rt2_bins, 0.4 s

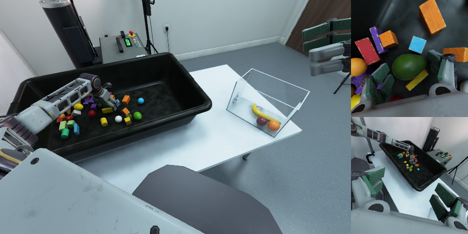R 510 -91 550, -1 85 -52, 100 -1 -4, 112. L 550 701 36, 25 12 -96, 13 -99 -9, 92. Camera 97 34 705, 60 27 -75, 41 -91 0

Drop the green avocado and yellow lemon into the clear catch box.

0 128 128 128 128 128 128 0 127 128 128 128 128 128 99
